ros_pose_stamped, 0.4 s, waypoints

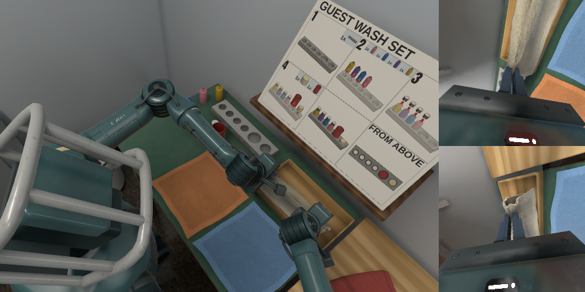R 530 -228 177, 65 0 -76, -76 0 -65, 6. L 530 -47 178, 65 0 -76, -76 1 -65, 5. Base. Camera 112 -287 939, 38 44 -81, 79 -61 4
right_pose: {position: {x: 0.5305, y: -0.2278, z: 0.1767}, orientation: {x: -0.664, y: 0.663, z: -0.242, w: 0.245}}
right_gripper: {position: 0.0061}
left_pose: {position: {x: 0.5298, y: -0.0467, z: 0.1780}, orientation: {x: -0.660, y: 0.666, z: -0.247, w: 0.246}}
left_gripper: {position: 0.0048}
base: {forward: 0.0000, left: 0.0000, turn_left: 0.000}

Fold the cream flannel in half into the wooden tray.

right_pose: {position: {x: 0.5677, y: -0.2353, z: 0.1683}, orientation: {x: -0.638, y: 0.637, z: -0.304, w: 0.309}}
right_gripper: {position: 0.0047}
left_pose: {position: {x: 0.5671, y: -0.0548, z: 0.1696}, orientation: {x: -0.633, y: 0.638, z: -0.312, w: 0.308}}
left_gripper: {position: 0.0000}
base: {forward: 0.0000, left: 0.0001, turn_left: 0.000}
